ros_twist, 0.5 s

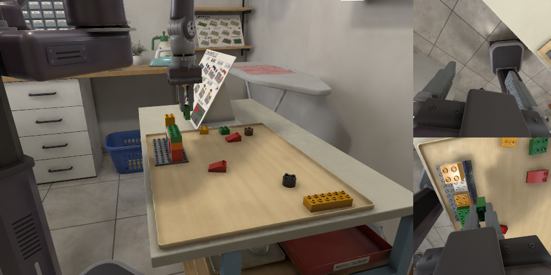R 327 -192 138, 0 -1 -100, 73 -68 1, 15. L 411 262 311, -1 0 -100, -27 -96 0, 94. Base. Camera -341 -677 362, 79 49 -37, 52 -85 -2

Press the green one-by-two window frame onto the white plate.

right_twist: {linear: {x: -0.029, y: 0.109, z: 0.003}, angular: {x: -0.01, y: 0.01, z: -0.08}}
right_gripper: {position: 0.006}
left_twist: {linear: {x: 0.000, y: 0.001, z: 0.000}, angular: {x: 0.00, y: 0.00, z: 0.00}}
left_gripper: {position: 0.094}
cmd_vel: {linear: {x: 0.000, y: 0.000}, angular: {z: 0.000}}
